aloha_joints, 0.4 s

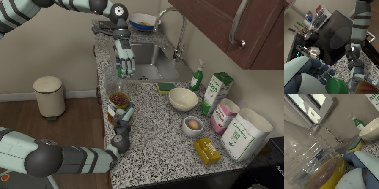R joints 78 22 52 53 -56 -33 23, 586 -3 117, -39 92 8, 92 39 -1, 74, tips 14 -4 104, 17 88 105, 4 79 106, -10 82 104. L joints 128 7 50 58 22 -58 -75, 585 -8 270, -1 0 -100, -22 97 0, 50, tips 13 -8 104, 18 -70 105, 3 -70 106, -11 -70 103. Torso joints 769. Camera 461 -630 680, 26 74 -62, 96 -23 13
[2.236, 0.120, 0.874, 1.006, 0.383, -1.019, -1.303, 0.62, 0.013, -0.008, 0.104, 0.018, -0.070, 0.105, 0.003, -0.070, 0.106, -0.011, -0.070, 0.103, 1.359, 0.392, 0.905, 0.925, -0.975, -0.583, 0.394, 0.92, 0.014, -0.004, 0.104, 0.017, 0.088, 0.105, 0.004, 0.079, 0.106, -0.010, 0.082, 0.104, 0.769]

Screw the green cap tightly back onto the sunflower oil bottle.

[2.294, 0.174, 0.996, 1.210, 0.630, -0.654, -1.049, 0.61, 0.013, -0.008, 0.104, 0.018, -0.071, 0.105, 0.003, -0.070, 0.106, -0.011, -0.070, 0.103, 1.494, 0.493, 0.757, 1.340, -0.912, -0.111, 0.176, 0.74, 0.020, 0.032, 0.102, 0.015, 0.066, 0.108, 0.003, 0.065, 0.104, -0.010, 0.082, 0.104, 0.769]
